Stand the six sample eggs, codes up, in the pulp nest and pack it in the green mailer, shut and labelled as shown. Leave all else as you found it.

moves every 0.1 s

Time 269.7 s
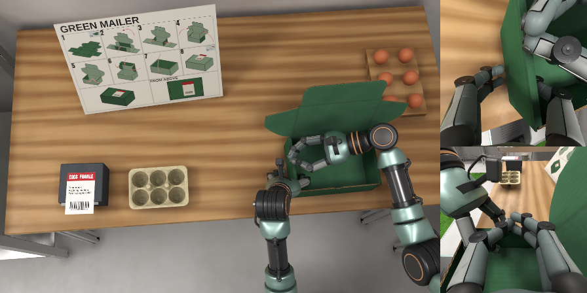C573 R551806332410542489487498599000t500494645i512503646m488502644e625789263 L551823323532582548594468491032t500525645i512476646m488476646e541813227

R502509498
R502504498
R502499498
R504493498t500501500m500501501
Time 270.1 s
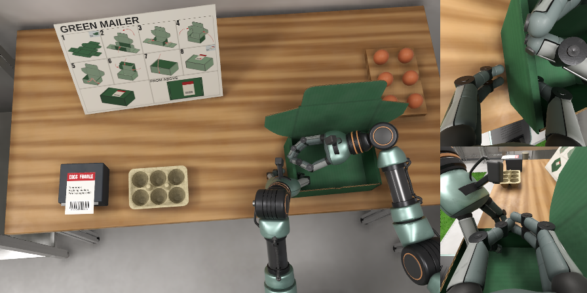C573 R552806332411543488487500599000t500494645i512503646m488502645e625789263 L551823324532582548594468491032t500525645i512476646m488476646e541814227

R517480497500501498500t500488503i500512503m500513504
R533467495501501496500t500470504i500537504m500534504
R547467492501501495500t500457502i500552501m500548502
R554475490500501495500t500459498i500542498m500538499 L500499501
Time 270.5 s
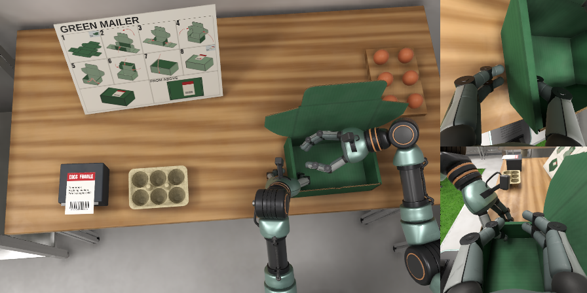C573 R563796331413548490489499599046t500468649i512532651m488530650e630792262 L551823324532582548594468491032t500525645i512476646m488476646e541814227

R555483490500501496500t500473496i500526496m500528496 L498499512
R551484491500501496500m500514497 L495499523
R534490493 L494499529
R512495497 L494499528
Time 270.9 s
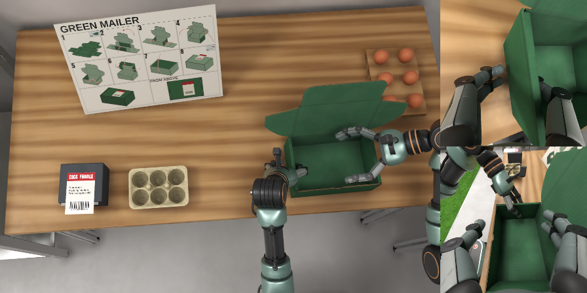C573 R583790328415553492491500600098t500442645i512557647m488557647e641796262 L549823332532582547594468491032t500525645i512476646m488476646e538810233

Rt500499500 L495499517
hold
R500499498 L500499499
hold
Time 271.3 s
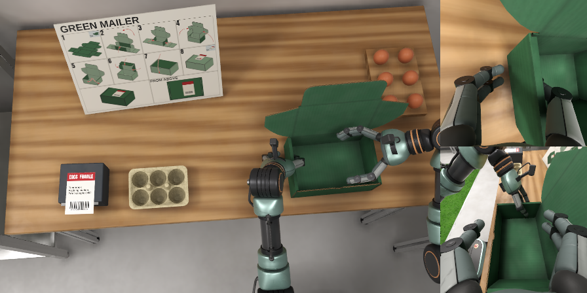C573 R583790328415553492490500600100t500441645i512558647m488558647e641796262 L548823336532582547594468491032t500525645i512476646m488476646e536808236

hold
hold
L501499499
R500499500 L501498498
hold
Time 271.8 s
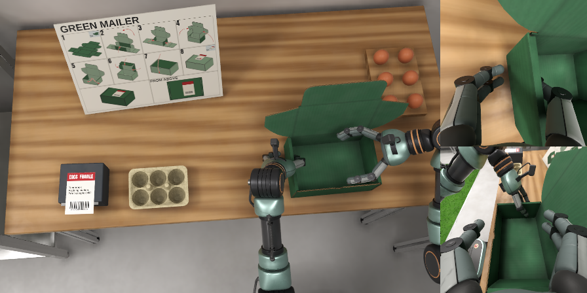C573 R583790328415553492490500600100t500441645i512558647m488558647e641796262 L548823336532582548594468491032t500525645i512476646m488476646e537808236

hold
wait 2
B500502500
B500503500
B500505500
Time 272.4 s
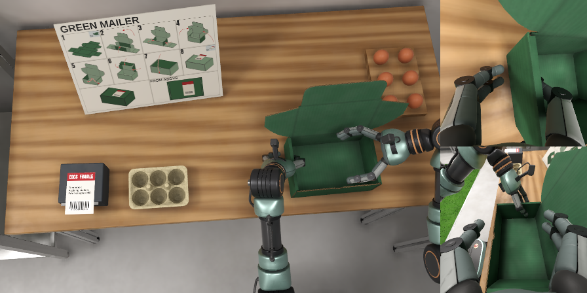C573 R583790328415552492490500600100t500441645i512558647m488558647e641795262 L548823336532582548594468491032t500525645i512476646m488476646e536808236

B500506500
B500508500
B501509500
B501510500
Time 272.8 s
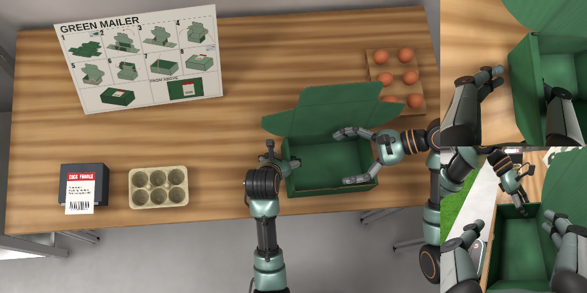C573 R580790328415553492490500600100t500441645i512558647m488558647e638795262 L545823336532582548594468491032t500525645i512476646m488476646e533808236

R500499499 L500499499 B500511500
B500511499
B500510499
B501510500
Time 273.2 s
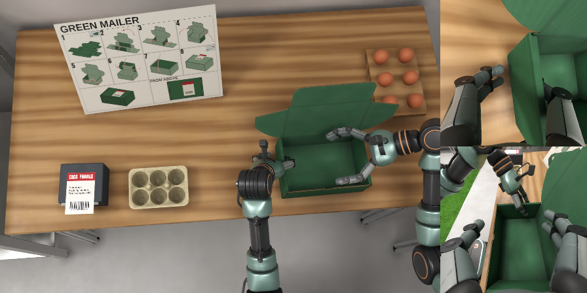C573 R575790327415553492490500600100t500441645i512558647m488558647e633795262 L541823335532582548594468491032t500525645i512476646m488476646e529808236

B500510500
B500509500
B500508500
B501506500
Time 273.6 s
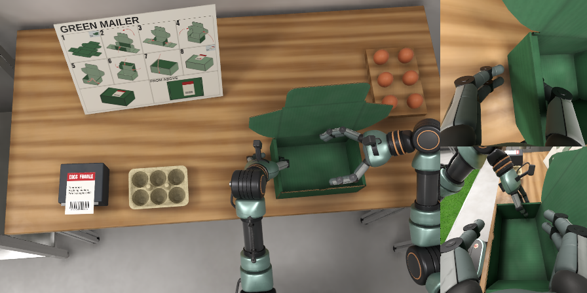C573 R572790327415553492490500600100t500441645i512558647m488558647e630795261 L537823335532582548594468491032t500525645i512476646m488476646e525808235

B500505500
B500503500
hold
B500501500
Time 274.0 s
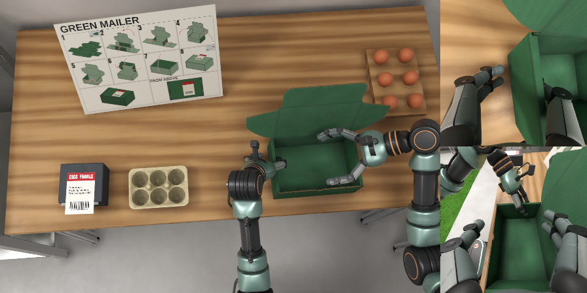C573 R570790327415553492490500600100t500441645i512558647m488558647e628795261 L535823335532582548594468491032t500525645i512476646m488476646e524808235

B500502500
B500504500
B500505500
B500507500
